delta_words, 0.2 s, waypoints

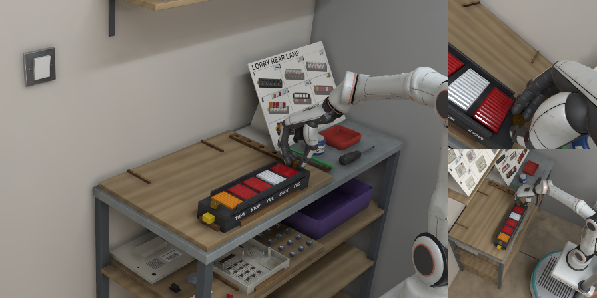R 276 879 1722, 0 100 0, -79 0 62, 15, tips 21 49 176, 34 86 177, 9 85 177, -14 58 84, -30 58 76. Camera 969, 3 45 89, 100 -7 0

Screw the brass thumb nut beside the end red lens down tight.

R left 1 cw 6 close 15t503520494i498489497m499491497r499501496l500501498
